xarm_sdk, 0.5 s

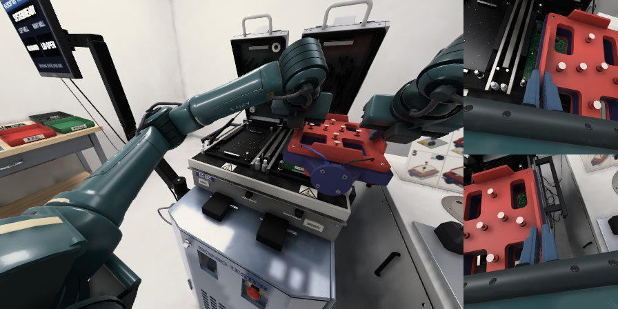R 560 -87 309, 76 0 -65, 1 -100 1, 6. L 560 85 305, 76 0 -65, 1 -100 0, 6. Base. Head 29 29. Camera 109 45 444, 76 43 -49, 49 -87 0
right.set_servo_cartesian([560.1, -87.4, 308.6, 179.5, -49.3, 0.7])
right.set_gripper_position(45)
left.set_servo_cartesian([559.8, 84.5, 305.4, 179.7, -49.2, 0.7])
left.set_gripper_position(45)
base.move(0.0, 0.0, 0.0)
head.move(29.3, 29.5)

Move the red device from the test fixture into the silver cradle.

right.set_servo_cartesian([559.2, -86.1, 310.2, 179.8, -49.8, 0.5])
right.set_gripper_position(3)
left.set_servo_cartesian([558.8, 82.8, 306.8, 179.6, -49.5, 0.9])
left.set_gripper_position(3)
base.move(8.3, -66.9, 0.1)
